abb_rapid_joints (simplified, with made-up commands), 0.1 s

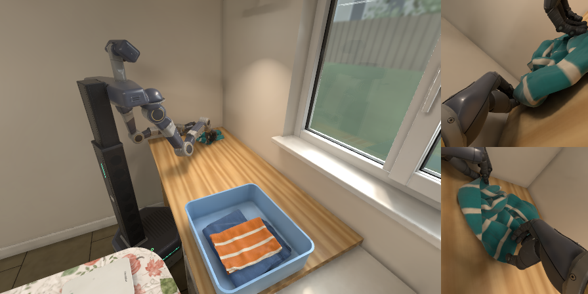R joints 9 32 -29 73 18 -64 -4, 597 -80 822, 1 1 -100, 92 39 1, 33, tips 15 23 124, 21 71 125, 4 71 125, -13 71 121, -27 73 109. L joints 8 16 -13 68 74 -12 -85, 657 135 822, 68 -5 -73, -67 36 -65, 0, tips 15 -43 124, 21 -52 126, 5 -46 124, -12 -47 122, -27 -49 109. Torso joints 593. Base. Camera -425 -1165 1542, 65 61 -46, 69 -73 0
T_ROB_R: MoveAbsJ [8.9,32.3,-29.3,73.2,17.8,-64.0,-3.5], v10, fine, tool0;
T_ROB_R: g_MoveTo 32.8;
T_ROB_R: Set_thumb [15.2,22.9,124.2];
T_ROB_R: Set_index [21.1,70.8,125.2];
T_ROB_R: Set_middle [3.7,70.6,124.9];
T_ROB_R: Set_ring [-12.7,71.0,121.2];
T_ROB_R: Set_little [-27.4,73.4,109.1];
T_ROB_L: MoveAbsJ [8.1,15.9,-13.1,67.6,74.2,-11.6,-84.7], v10, fine, tool0;
T_ROB_L: g_MoveTo 0.0;
T_ROB_L: Set_thumb [14.7,-42.6,124.5];
T_ROB_L: Set_index [21.3,-51.9,126.1];
T_ROB_L: Set_middle [5.4,-45.9,123.8];
T_ROB_L: Set_ring [-12.4,-46.6,121.8];
T_ROB_L: Set_little [-27.3,-48.8,109.3];
Set_torso [592.8];
Set_base [0.0,0.0,0.0];

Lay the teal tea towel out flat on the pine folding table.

T_ROB_R: MoveAbsJ [8.7,32.0,-29.4,73.3,17.1,-63.8,-3.1], v20, fine, tool0;
T_ROB_R: g_MoveTo 32.9;
T_ROB_R: Set_thumb [15.0,22.4,123.9];
T_ROB_R: Set_index [21.1,71.1,125.5];
T_ROB_R: Set_middle [3.7,70.7,125.4];
T_ROB_R: Set_ring [-12.6,71.1,121.2];
T_ROB_R: Set_little [-27.3,73.8,109.1];
T_ROB_L: Set_thumb [18.9,-72.3,109.7];
T_ROB_L: Set_index [19.4,-32.1,117.2];
T_ROB_L: Set_middle [4.8,-39.7,120.9];
T_ROB_L: Set_ring [-12.4,-46.5,121.7];
T_ROB_L: Set_little [-27.0,-49.4,109.3];
Set_base [-0.1,-0.2,0.0];
